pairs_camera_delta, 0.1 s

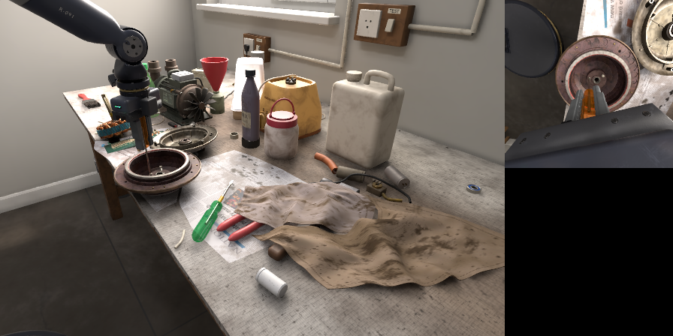R -260 -62 785, 0 87 49, 41 -45 79, 19. Base. Camera 461, 0 -87 -49

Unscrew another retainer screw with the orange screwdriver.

position x=+1 y=+2 z=+1 rotation rx=-0.1 ry=-26.1 rz=-15.0 grip=-19 | base forward=+0 left=+0 turn_left=+0.0
